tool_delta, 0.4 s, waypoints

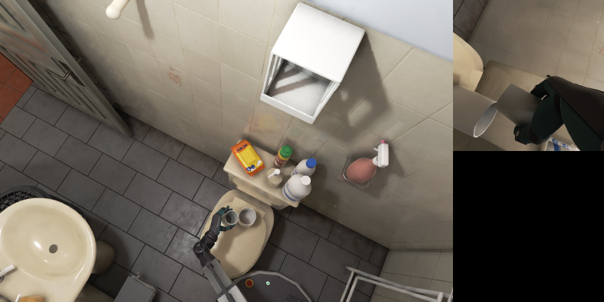R 24 1681 149, 86 43 27, -29 -2 96, 54, tips 15 11 122, 21 80 123, 4 79 123, -12 81 119, -28 98 100. Camera 1913, 0 96 28, 100 0 0

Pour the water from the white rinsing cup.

R523499534500514501485t499524495i500488499m500492498r500496499l500500500
